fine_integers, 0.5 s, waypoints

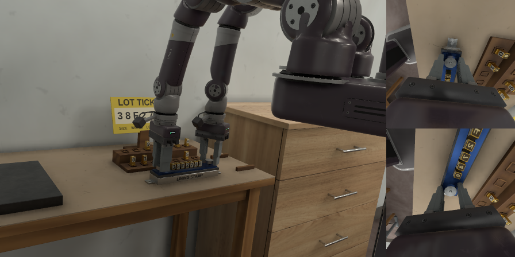R 397 -120 829, 0 -1 -100, 99 11 -1, 34. L 468 41 830, 1 0 -100, 90 -44 1, 34. Base. Camera -80 825 1147, 49 -85 -21, -85 -52 10
39673,-12009,82867,20927,23359,-206,3426,46833,4128,82976,26627,16535,63,3425,0,0,0

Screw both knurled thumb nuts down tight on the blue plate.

39643,-11942,82922,5867,30818,-142,3425,46864,4045,82985,14263,27961,-11,3424,7,0,-1
